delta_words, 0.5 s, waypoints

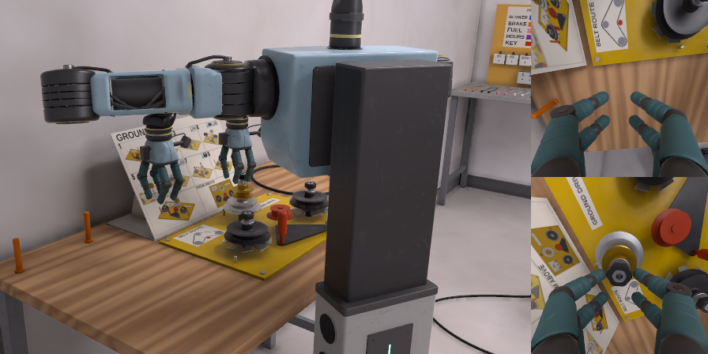R -69 461 1473, 0 100 0, 53 0 -85, 35, tips 18 -25 131, 19 26 131, -19 25 131, -19 -25 131. L -237 442 1250, 0 100 0, 74 0 -67, 28, tips 19 22 131, 19 -22 131, -19 -22 131, -19 21 131. Base. Camera 608, 1 30 95, 100 -2 0

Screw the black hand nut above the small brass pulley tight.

R right 5 near 6 ccw 23 close 24t500530486i500457476m500458477r500542476 L right 0 tipaway 0 open 1t500500500i500500501m500500501r500500500 B500500500
